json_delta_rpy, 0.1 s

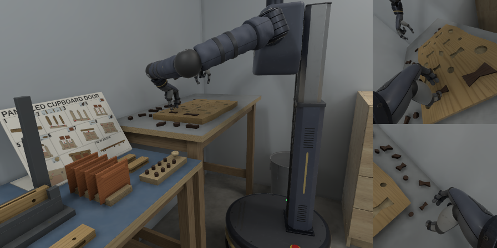R 470 -385 972, 0 0 -100, 100 0 0, 50, tips 15 14 124, 23 80 125, 6 79 125, -10 40 66, -21 39 60. L 517 77 900, -1 -7 -100, 22 97 -7, 23, tips 15 -28 124, 24 -66 125, 7 -66 125, -10 -41 63, -21 -39 58. Base. Camera 92 1173 1133, 30 -91 -27, -95 -30 -5

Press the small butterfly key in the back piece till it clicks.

{"left": {"position": {"x": -0.1, "y": -5.9, "z": -1.1}, "grip": 0.25, "ring": {"ring_x": 0.0, "ring_y": 0.2, "ring_z": 1.5}}}
